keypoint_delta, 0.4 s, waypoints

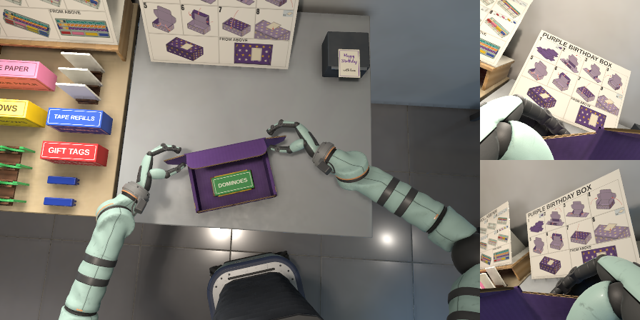R 78 808 207, -94 34 -6, -6 0 100, 26, tips 13 20 104, 18 59 105, 3 58 105. L -151 807 160, 88 34 32, 34 0 -94, 26, tips 13 -20 105, 18 -59 106, 3 -59 106. Base. Camera 1745, 0 98 19, 100 0 0

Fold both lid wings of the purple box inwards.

R500500500500500495500500504t500500500i500500499m500500500 L499500500501500496498500504t500501500 B500500500
